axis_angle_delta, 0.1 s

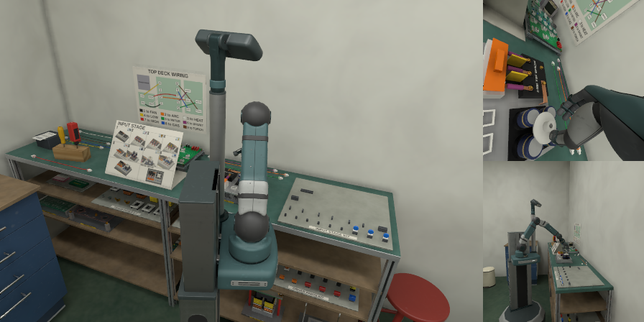R 69 588 146, 23 5 -97, -29 96 -2, 30, tips 15 24 124, 23 69 125, 6 69 125. Base. Camera 2 -777 867, 2 89 -45, 100 0 4

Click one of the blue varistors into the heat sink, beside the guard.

position: 0.0 0.0 1.7; rotation: -0.61 0.70 0.38 0.1; gripper: 3.0; thumb: 0.0 0.0 0.0; index: 0.0 0.0 0.0; middle: 0.0 0.0 0.0
base: 0.0 0.0 0.0
